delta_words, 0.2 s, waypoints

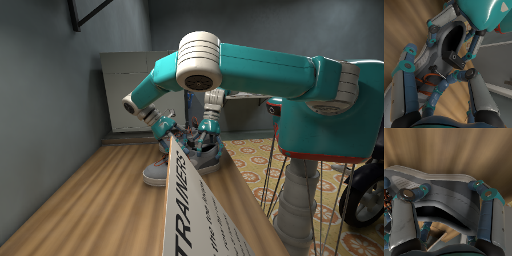R 39 302 628, -20 91 -36, 90 3 -44, 83, tips 0 -50 123, 55 0 123, 0 47 123, -56 0 123. L -37 256 584, 67 74 -5, 72 -63 30, 0, tips 0 5 111, 76 0 122, 0 -7 112, -80 0 120. Base. Camera 364, -1 30 95, 100 3 0

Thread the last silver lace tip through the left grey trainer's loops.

R down 1 tipaway 0 close 15t501529494i452502488m510454484r536502496 L away 2 open 1t500483483i500500500m500525474r496500497 B500500500
